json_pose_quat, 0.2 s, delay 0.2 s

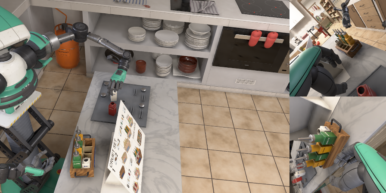R 322 -194 139, -2 100 -7, 68 -4 -74, 30, tips 15 24 125, 21 70 125, 4 69 125, -12 70 122, -28 72 109. L 437 297 196, 0 -34 -94, 2 94 -34, 46, tips 15 -16 124, 24 -77 125, 7 -77 125, -10 -40 66, -22 -39 60. Base. Camera 917 -818 1232, -19 73 -66, 94 32 9
{"right": {"position": [0.322, -0.194, 0.139], "rotation": [0.637, -0.681, -0.272, -0.241], "gripper": 0.030, "thumb": [0.015, 0.024, 0.125], "index": [0.021, 0.070, 0.125], "middle": [0.004, 0.069, 0.125], "ring": [-0.012, 0.070, 0.122], "little": [-0.028, 0.072, 0.109]}, "left": {"position": [0.437, 0.297, 0.196], "rotation": [0.001, 0.008, 0.985, -0.172], "gripper": 0.046, "thumb": [0.015, -0.016, 0.124], "index": [0.024, -0.077, 0.125], "middle": [0.007, -0.077, 0.125], "ring": [-0.010, -0.040, 0.066], "little": [-0.022, -0.039, 0.060]}, "base": [0.000, 0.000, 0.000]}

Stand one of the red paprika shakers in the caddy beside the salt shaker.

{"right": {"position": [0.323, -0.194, 0.139], "thumb": [0.015, 0.024, 0.124], "little": [-0.028, 0.071, 0.109]}, "left": {"position": [0.434, 0.309, 0.133], "rotation": [-0.009, 0.033, 0.985, -0.170], "index": [0.024, -0.078, 0.125], "little": [-0.021, -0.039, 0.060]}}
